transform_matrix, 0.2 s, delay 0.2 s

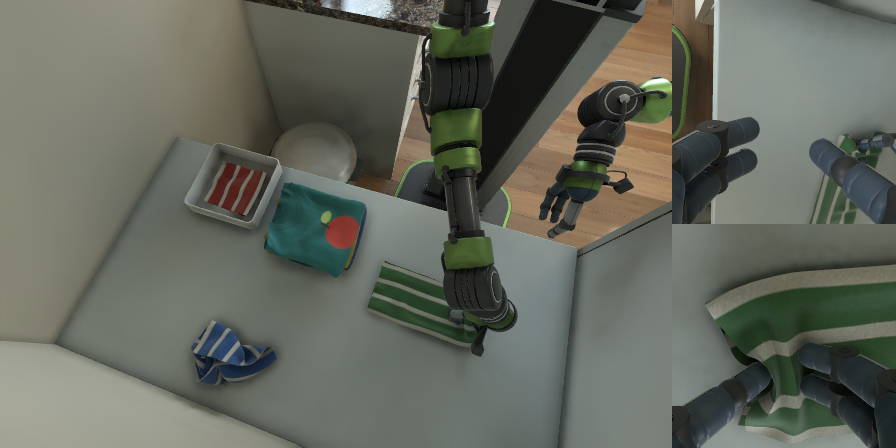R 515 76 17, 1 -4 -100, 8 -100 4, 18, tips 0 -18 144, 12 18 146, -12 18 146. L 282 148 127, 42 6 -91, 89 14 42, 33, tips 0 25 146, 12 -24 147, -12 -25 147. Base. Camera 709 -109 831, -32 -20 -93, -43 90 -5
right matrix: 0.997 0.083 0.011 0.515 0.083 -0.996 -0.044 0.076 0.007 0.045 -0.999 0.017; gripper: 0.018; thumb: 0.000 -0.018 0.144; index: 0.012 0.018 0.146; middle: -0.012 0.018 0.146
left matrix: -0.154 0.895 0.419 0.282 0.988 0.140 0.065 0.148 -0.001 0.424 -0.906 0.127; gripper: 0.033; thumb: 0.000 0.025 0.146; index: 0.012 -0.024 0.147; middle: -0.012 -0.025 0.147
base: 0.000 0.000 0.000

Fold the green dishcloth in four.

right matrix: 0.997 0.082 0.012 0.515 0.083 -0.994 -0.071 0.070 0.006 0.071 -0.997 0.013; gripper: 0.000; thumb: 0.000 0.009 0.131; index: 0.012 -0.005 0.137; middle: -0.012 -0.005 0.137
left matrix: -0.154 0.895 0.419 0.283 0.988 0.140 0.065 0.148 0.000 0.424 -0.906 0.127; middle: -0.012 -0.024 0.147
